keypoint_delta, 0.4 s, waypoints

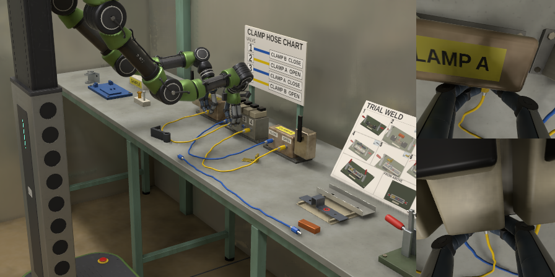R 96 918 2676, -1 100 -1, 48 -1 -88, 10, tips 0 -15 144, 12 12 146, -12 12 145. L 1 919 2852, -1 100 -1, 57 0 -82, 10, tips 0 14 145, 12 -13 146, -12 -14 146. Base. Camera 976, 0 35 94, 100 0 0

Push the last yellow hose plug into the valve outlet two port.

R519500512504500492495500510t500526487i500476488m500477487 L503499503501501512512501496t500470483i500523488m500522490 B500500500
